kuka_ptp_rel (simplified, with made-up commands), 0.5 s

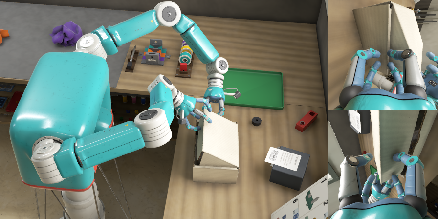R joints 110 8 -90 88 59 -80 -27, 476 120 153, 72 5 -69, -52 69 -49, 64, tips 0 -39 123, 37 0 123, 0 39 123, -39 0 123. L joints 101 54 -137 81 -152 -55 97, 511 194 79, -2 -85 -53, 70 -39 60, 25, tips 0 21 122, 18 0 121, 0 -17 121, -23 0 122. Torso joints 419. Base. Camera 487 -1188 1454, -8 72 -69, 99 11 -1

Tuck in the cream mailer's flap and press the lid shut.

R: PTP_REL {A1 -1.84, A2 -1.47, A3 -1.80, A4 0.56, A5 -2.55, A6 0.13, A7 2.42}
R: GRIP(64.3)
R: SET_index({index_x 1.0, index_y 0.0, index_z 0.5})
L: GRIP(19.7)
L: SET_thumb({thumb_x 0.0, thumb_y -2.8, thumb_z -1.0})
L: SET_index({index_x -4.8, index_y 0.0, index_z -1.8})
L: SET_middle({middle_x 0.0, middle_y 4.8, middle_z -1.8})
L: SET_ring({ring_x 3.5, ring_y 0.0, ring_z -1.3})
